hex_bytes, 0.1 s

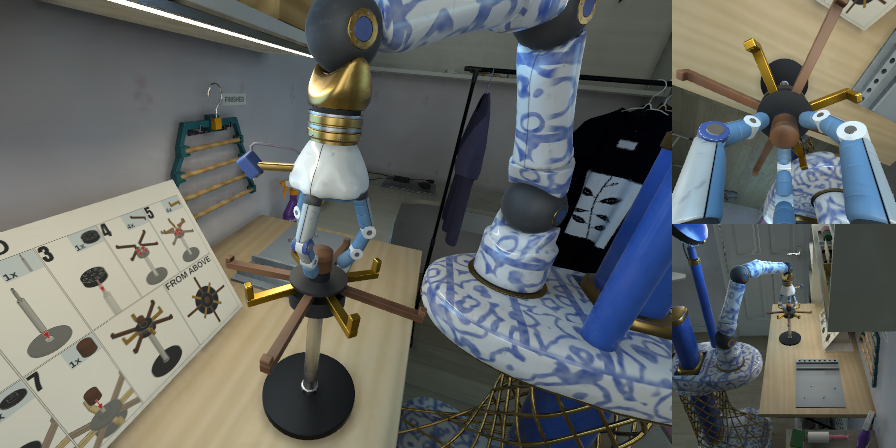R 2 206 347, -1 100 0, 41 1 91, 40, tips 0 -28 147, 25 14 146, -24 14 146. Base. Camera 1316, 4 41 91, 100 -9 0

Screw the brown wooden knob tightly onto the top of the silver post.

8067FF7FC7F28007C7B7C800800800800800800800800800800800800
